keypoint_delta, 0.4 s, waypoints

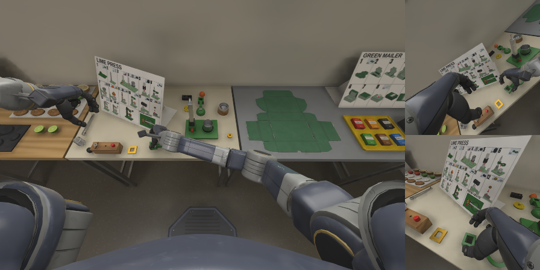R -246 631 364, -57 82 -6, -10 0 99, 52, tips 15 13 124, 24 80 125, 6 81 125, -10 40 66, -22 38 60. L -359 366 299, 1 100 0, -17 0 -99, 42, tips 15 -19 124, 24 -75 125, 6 -75 125, -10 -41 66, -22 -39 60. Base. Head 0 58. Camera 700, 0 85 53, 100 0 0

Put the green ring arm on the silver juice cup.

R502546500500500499499498499t500500500i500500500m500500500r500501500l500500500 L501500500501500505499500496t500500500i500501500r500500500l501500500 B500500500
